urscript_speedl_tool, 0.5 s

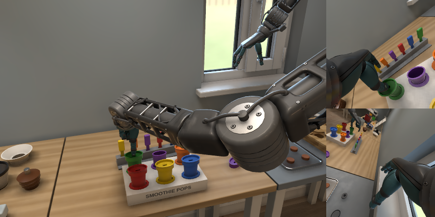R 386 274 1121, 0 100 0, -100 0 0, 96, tips 15 -12 123, 21 106 124, 4 106 125, -13 107 122. L -122 446 719, -3 100 6, 23 7 -97, 38, tips 15 -10 124, 15 -82 125, 6 -44 74, -10 -40 66. Base. Camera 568, -1 40 92, 100 4 0

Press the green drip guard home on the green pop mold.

speedl(in_tool([0.000, 0.000, 0.000, 0.00, 0.00, 0.00]), a=5) # right
rq_move(0) # right
set_thumb([0.000, 0.000, 0.000]) # right
set_index([0.000, 0.000, 0.000]) # right
set_middle([0.000, 0.000, 0.000]) # right
set_ring([0.000, 0.000, 0.000]) # right
speedl(in_tool([0.009, 0.017, 0.047, 0.02, 0.01, 0.00]), a=5) # left
rq_move(156) # left
set_thumb([0.000, 0.000, 0.000]) # left
set_index([0.000, 0.000, 0.000]) # left
set_middle([0.000, 0.000, 0.000]) # left
set_ring([0.000, 0.000, 0.000]) # left
set_base([0.000, 0.000, 0.000])
